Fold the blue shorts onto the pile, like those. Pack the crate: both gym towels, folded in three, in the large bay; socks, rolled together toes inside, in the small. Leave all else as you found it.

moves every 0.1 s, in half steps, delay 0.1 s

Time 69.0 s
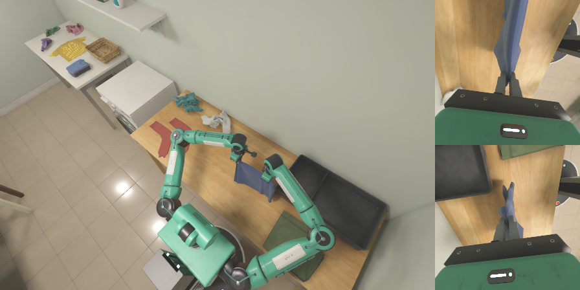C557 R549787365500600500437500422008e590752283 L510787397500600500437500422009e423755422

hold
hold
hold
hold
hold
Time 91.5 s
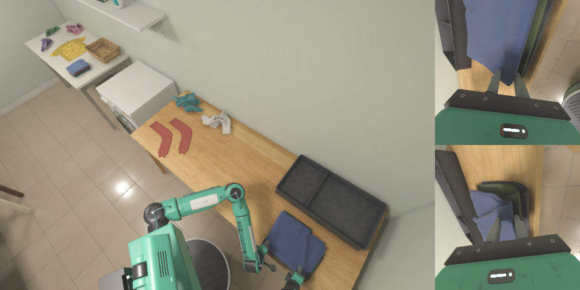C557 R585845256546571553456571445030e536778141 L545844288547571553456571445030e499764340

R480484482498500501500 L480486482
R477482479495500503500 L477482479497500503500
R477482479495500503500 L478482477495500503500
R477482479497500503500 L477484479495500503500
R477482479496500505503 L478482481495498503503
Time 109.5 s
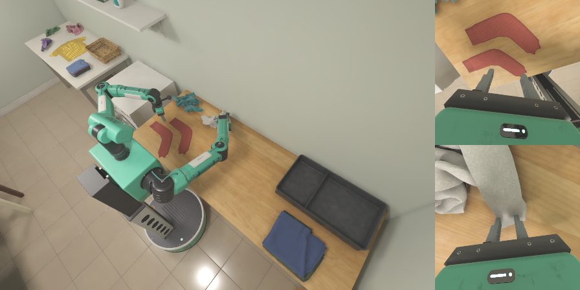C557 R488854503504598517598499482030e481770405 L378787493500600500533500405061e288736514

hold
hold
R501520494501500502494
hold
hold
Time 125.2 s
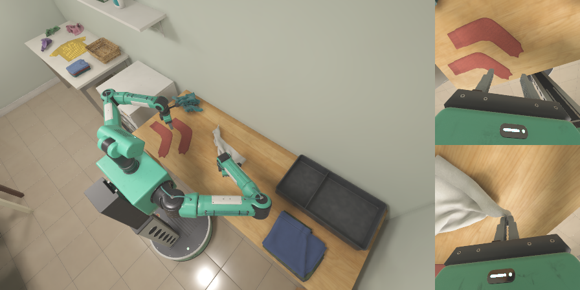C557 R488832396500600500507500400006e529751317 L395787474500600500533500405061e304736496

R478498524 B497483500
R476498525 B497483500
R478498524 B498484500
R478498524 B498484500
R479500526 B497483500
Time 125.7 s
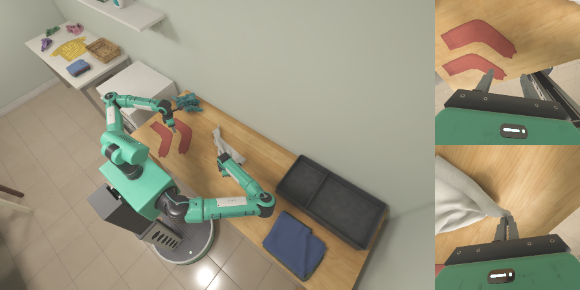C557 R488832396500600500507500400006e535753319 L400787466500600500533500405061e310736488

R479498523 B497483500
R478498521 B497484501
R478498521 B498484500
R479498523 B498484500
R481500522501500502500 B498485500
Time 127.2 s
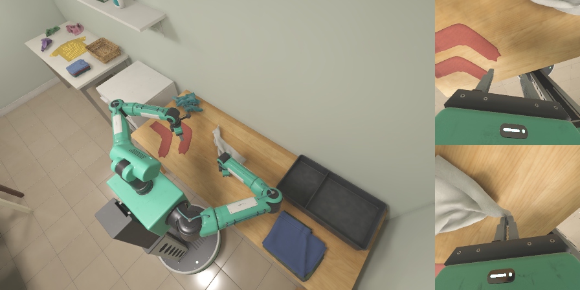C557 R488832396500600500507500400006e545756325 L415787449500600500533500406061e324736470

R489498509 B499493500
R493498507 B499494500
R493498507 B499494500
R493498504 B499495500
R495498503 B500497500
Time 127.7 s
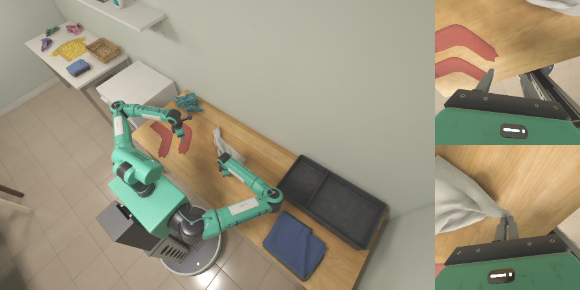C557 R488832396500600500507500400006e546757325 L417787446500600500533500406061e327736467

B500498500
hold
R499498498
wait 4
E499501
E490507
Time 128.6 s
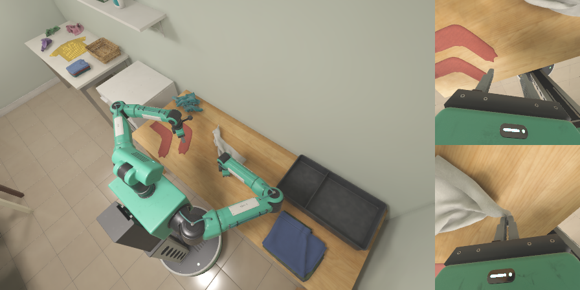C557 R488832396500600500507500400006e546757325 L418787445500600500533500406061e328736467

E474516
E465522
E471518
hold
hold
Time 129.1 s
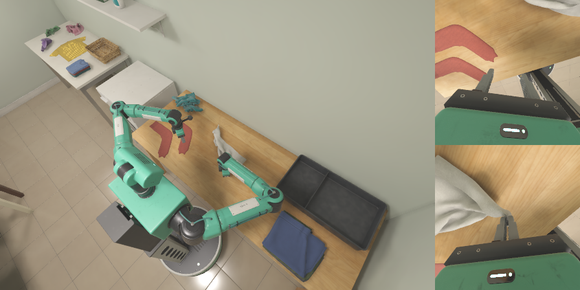C557 R488832396500600500507500400006e546757325 L418787445500600500533500406061e328736467

hold
hold
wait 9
R500498497502494499500 L534512494500496500497
R500498497502488499500 L570528492500490500500
R502500499502486499500 L586534491500488500500
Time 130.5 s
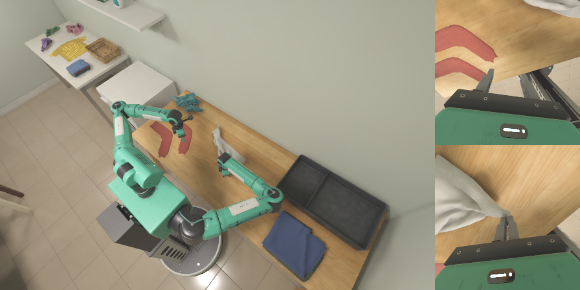C557 R488832396500600501508501400006e546757325 L420788445500600500534500406058e331736468

R502500499502486499500 L584532493500488500500
R497498497503486497500 L581532493500490500500
R497496497502486496500 L577532491502490499497
R499496496502486496500 L580532491502488499500e586510504
R500498497502486499500 L581532493502488499500
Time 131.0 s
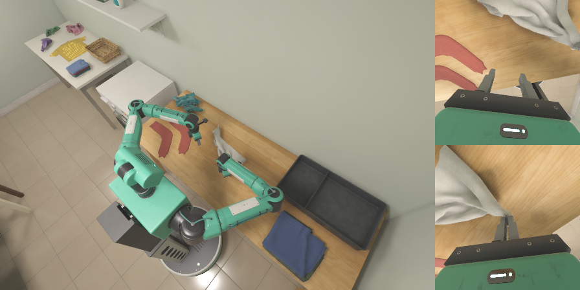C557 R488832396502600502522502402006e546756326 L443798444500600499544500410055e355741472

R502500499502486499500 L583530491500490500500
R500498500503486497500 L583530491500490500500
R497498497503486497500 L580532491502488499500
R497498497500486497500 L580532494502488499496
R499498498500486497500 L580532494502488499500
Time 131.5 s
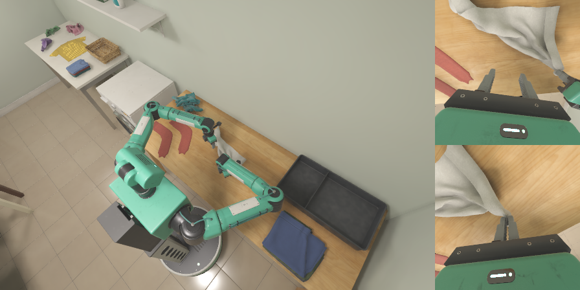C557 R488832396504600505535503406006e546755326 L466807442499600500553500415055e378745470

R499498498502486499500 L580532494502490499500
R499498498503484497500 L581532493500490497500e578518471
R499498498503484497500 L580534491500488497500e576518468
R499498498502484496500 L567538492502490499500
R499500498503484495500 L556546491502490499497
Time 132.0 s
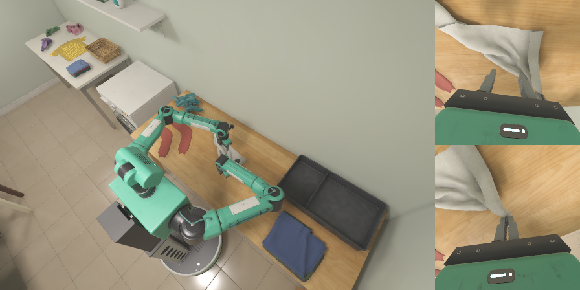C557 R488832396505600507548503412006e546754326 L489817440500600500562500422051e400750463

R497498500503482495500 L550546491502490499500
R497498497502482493500 L550548490502492499500
R499496498502482493500 L550548491500492497500
R499498498503482495500 L550548491500490497500
R497498500505482493500 L550548491500490500500
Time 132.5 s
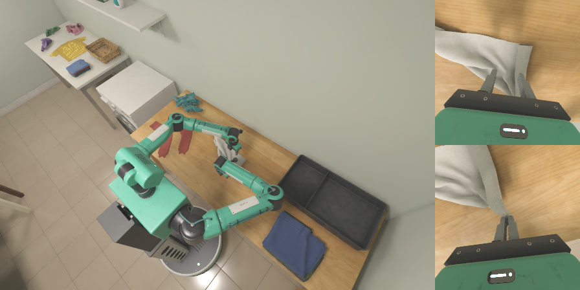C557 R488832396510599510562502421006e546752327 L504830438500600500569500427048e414758454

R497498500505482493500 L553546491500492500497e557524447
R497498500503482495500 L552548489502492499500e556524443
R499498498502484493500 L547544490502492499500e552526441
R499498498502490496500 L527526495502494499500
hold
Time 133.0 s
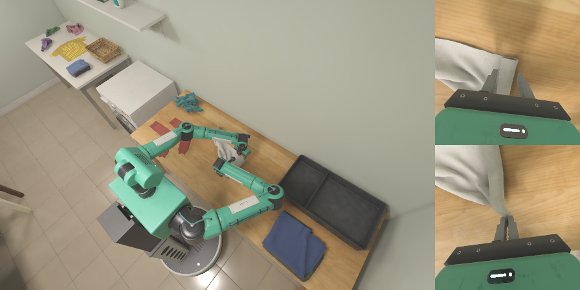C557 R488832396513598515574500433006e546751327 L519844435499600500575500433045e429766440

hold
hold
hold
hold
hold
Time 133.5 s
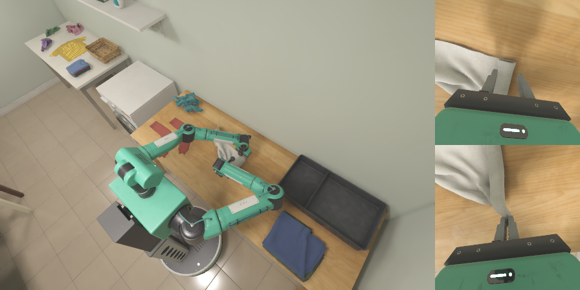C557 R488832396513598516575500434006e546751327 L520845435500600500575500434045e430766439

hold
R496498501
L496498501
hold
hold
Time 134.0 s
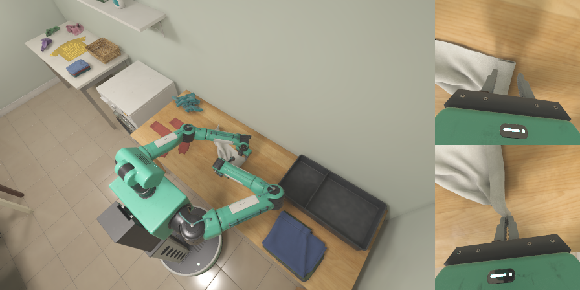C557 R488832396513598516575500434006e546751327 L520845436500600500575500434045e430766439

hold
L498526501500500500503
L500552503
L498546501
R497498500 L498524501
L497514500
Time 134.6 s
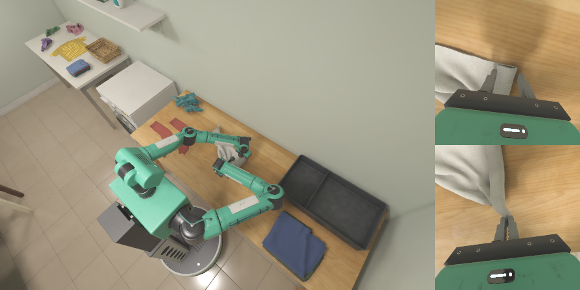C557 R488832396513598516575500434006e546751327 L520853436499600500575500434048e431771435

L497512500
L497506500
hold
hold
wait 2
L496502501499500498493
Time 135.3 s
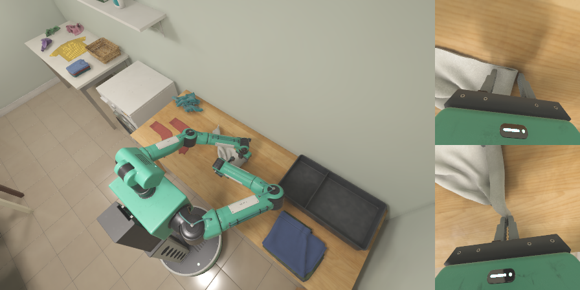C557 R488832396513598516575500434006e546751327 L520855436500600500575501434048e432772434

L496502501499500498487
L494500500
L493502501500500500490
L493502501500500500490
L493502501500500500495
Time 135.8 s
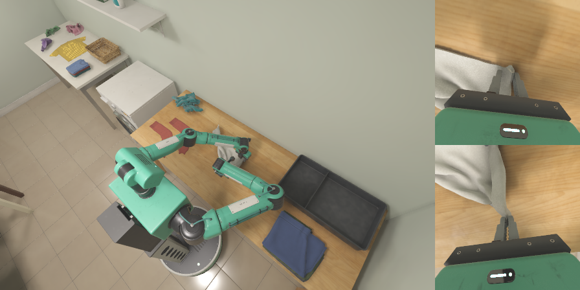C557 R488832396513598516575500434006e546751327 L520855437500600500575500434025e431772435

hold
L494502502500500500492
hold
L493502501500500500494
hold
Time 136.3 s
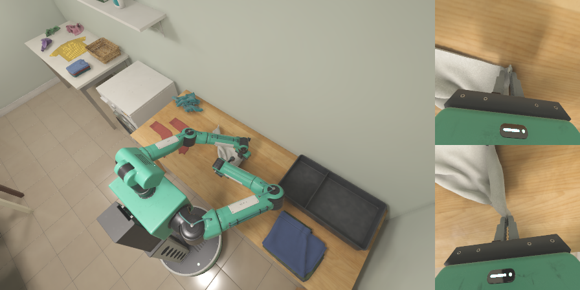C557 R488832396513598516575500434006e546751327 L520855437500600500575500434014e430772435

L493504501500500500495
L491504502500500500495
hold
hold
hold
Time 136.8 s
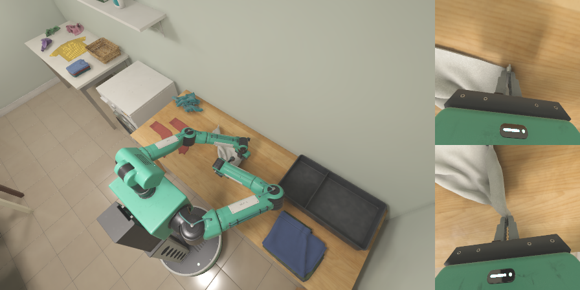C557 R488832396513598516575500434006e546751327 L519855437500600501575500434008e430772436

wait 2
R495480497497496500500 L494466502498496501500
R492460497496494501500 L493430504498494501500e491462524
R490452495496494501500 L495410504500494500500e494448527
R492452494496492501500 L493412501500492500500
R503448492497490500500 L485414508500484497500
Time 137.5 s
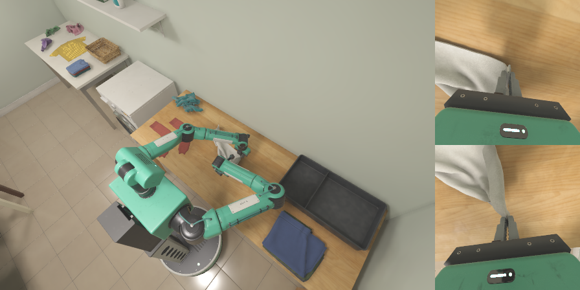C557 R487826395512598514577499437006e547747327 L518844438500600500577500437008e428765441

R512444489497488500500 L475416514502476496500
R516442488499488498500 L470418518503472497500
R516442488499486498500 L470420518503470497500e470458532
R518442487497486497500 L470420518503470495500e470456532
R516442488497486497500 L470420518503472495500e467460529
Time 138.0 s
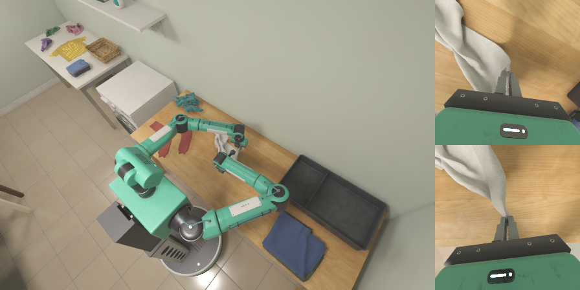C557 R490811393511599513584498446006e549737321 L513821442503600503589499455008e419754451

R518442490499488498500 L469418519502470496500e469462525
R519442491499486498500 L469418516502470496500e473462521
R523438496499486496500 L468420512503470495500e470460521
R528434505500484494500e500462479 L465420509502470493500
R532430509502484493500 L461420507502468493500
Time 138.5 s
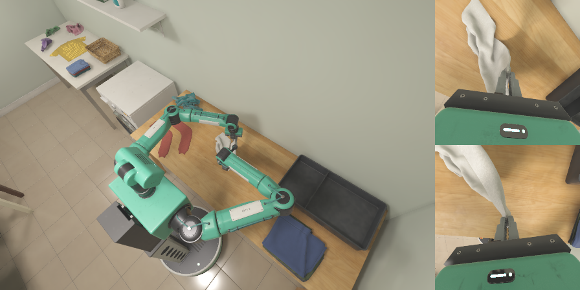C557 R496795390511598514590495457006e551728314 L505799446507599507598494480008e409742459

R530430510502484493500 L463420506503468492500
R531432508501484492500 L464420505503470492500
R534430508501484492500 L464418505502470493500
R534432508502484493500 L463420506502468493500
R532432509502484493495 L464422505503468492500
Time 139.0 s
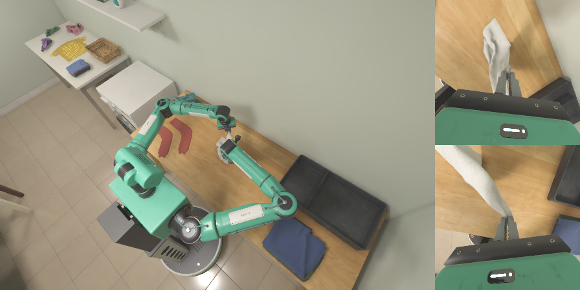C557 R506776393515597517595490472006e550718307 L495777448512598513599487509007e399731464

R530430516502484493500 L466424498502470490500
R525430523502486493500e491470502 L466428492501472489500e476464506
R525432526502488493500e491468508 L468428491501472489500e474464501
R525432526501488492500 L468430488501472489500e477466501
R528430526501486492500 L468432488501472489500
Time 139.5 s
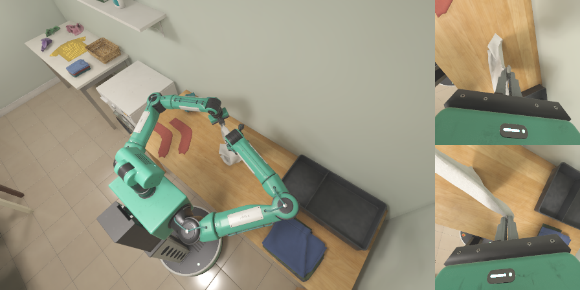C557 R514757398518596521598485485004e549711305 L487757448517597519591477535007e390722466

R527430524502486493500 L470432490501472489500
R527432524503486492500 L468430488501472489500
R525436523503488492500 L471434488501474489500
R515460514 L481460493502484493500
R505486503500498497500 L492486497
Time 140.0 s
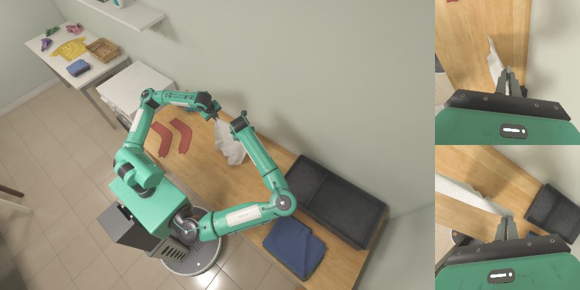C557 R521739405522594526598478497004e546704307 L479739445523594525576467556007e384713466

hold
L498500501
hold
hold
hold
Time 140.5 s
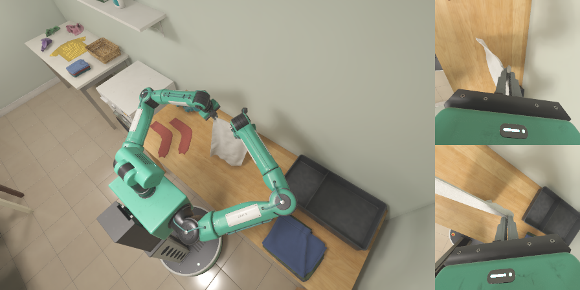C557 R522737406522594526597478498004e546704308 L478737445523594526574466558007e384712465

hold
hold
hold
hold
hold
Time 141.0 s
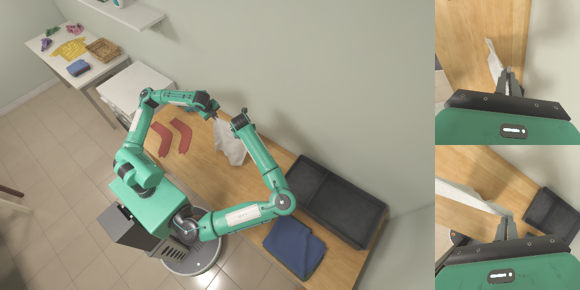C557 R522737406522594526597478498004e546704308 L478737444523594526574466558007e384712465

hold
hold
hold
hold
hold
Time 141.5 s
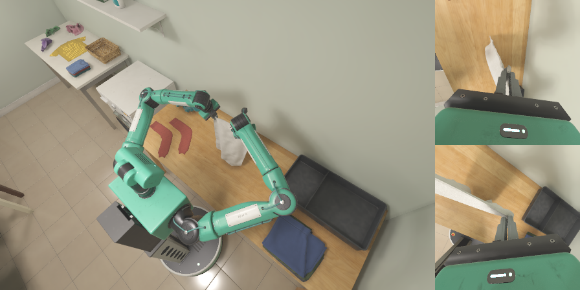C557 R522737406522594526597478498004e546704308 L478737444523594526574466558007e384712465

hold
hold
hold
hold
hold
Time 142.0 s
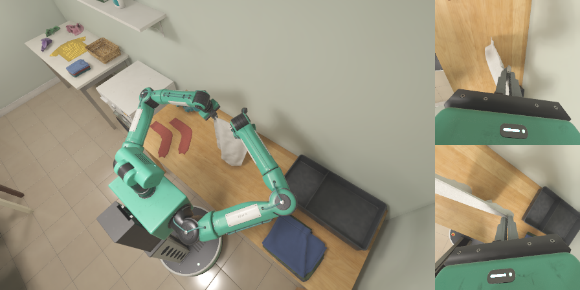C557 R522737406522594526597478498004e546704308 L478737444523594526574466558007e384712465

hold
hold
hold
hold
hold
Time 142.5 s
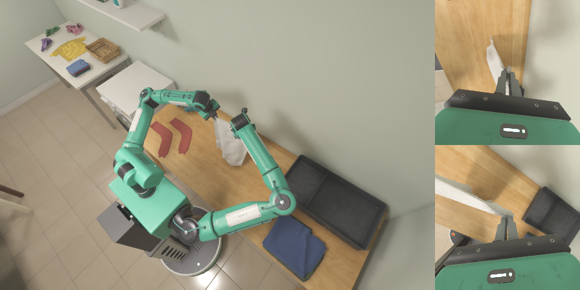C557 R522737406522594526597478498004e546704308 L478737444523594526574466558007e384712465

hold
hold
hold
hold
hold
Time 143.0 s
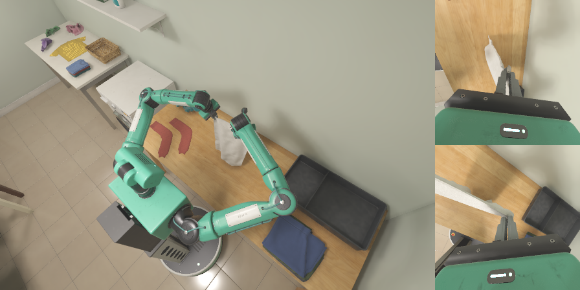C557 R522737406522594526597478498004e546704308 L478737444523594526574466558007e384712465

hold
hold
hold
hold
hold
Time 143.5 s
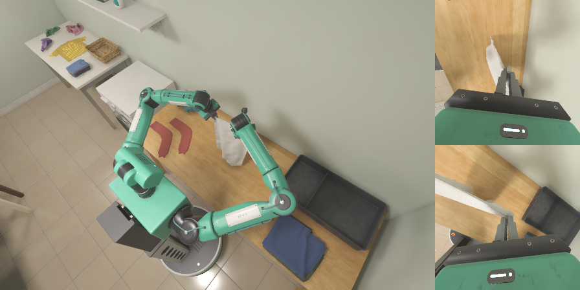C557 R522737406522594526597478498004e546704308 L478737444523594526574466558007e384712465

hold
hold
hold
hold
hold
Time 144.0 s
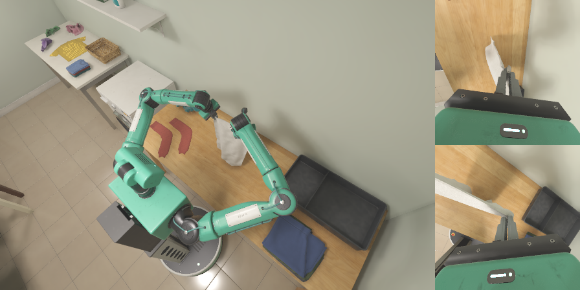C557 R522737406522594526597478498004e546704308 L478737444523594526574466558007e384712465

hold
hold
hold
hold
hold
